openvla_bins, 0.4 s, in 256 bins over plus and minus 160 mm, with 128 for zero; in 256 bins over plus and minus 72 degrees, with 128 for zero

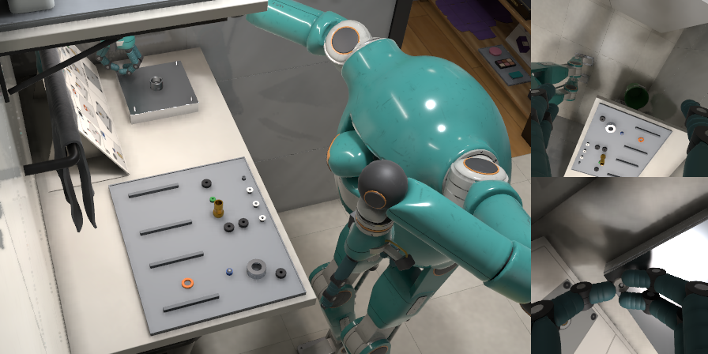R -387 -283 2006, -6 67 74, 99 14 -4, 3, tips 0 -12 129, 12 10 131, -12 6 130. L 158 169 1259, -5 67 74, -76 45 -47, 126, tips 0 75 145, 12 -74 147, -12 -74 147. Base. Camera 1350, 6 -68 -74

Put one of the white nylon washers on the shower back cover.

129 128 129 128 128 128 1 128 128 128 128 128 128 128 128 128 128 128 128 128 128 128 255 128 128 128 128 128 128 128 128 128 128 128 128
